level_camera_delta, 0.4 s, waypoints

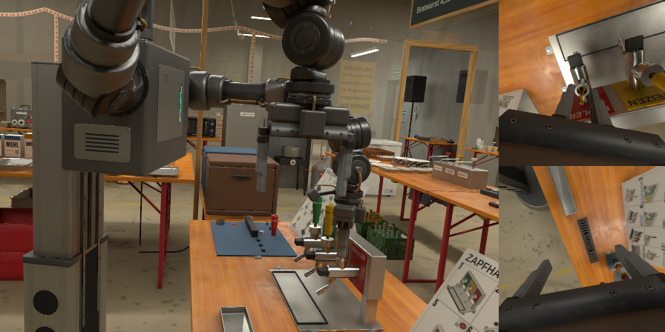R 86 117 623, 0 100 0, 100 0 8, 110. L 251 342 998, 0 100 0, 35 0 94, 26. Base. Camera 1287, 1 15 99, 100 -7 0

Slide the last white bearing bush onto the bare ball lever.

R500500500 L495476504500500500500 B500500500
